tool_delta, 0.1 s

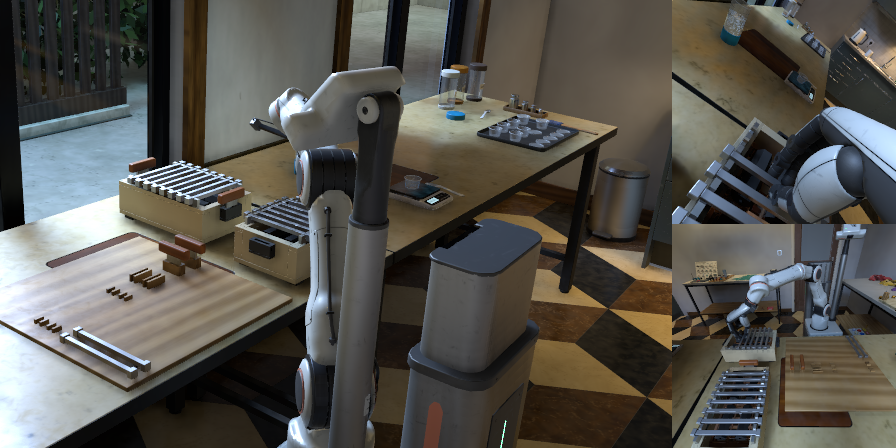R 9 743 1948, 2 100 1, 57 -2 82, 4, tips 21 52 176, 34 78 178, 9 78 178, -14 61 79, -31 59 72. Base. Camera 867, 3 38 93, 100 -8 0

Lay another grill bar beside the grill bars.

R500500500500500500496t501512496i499494498m500493497r500500500l501500500 B500500500
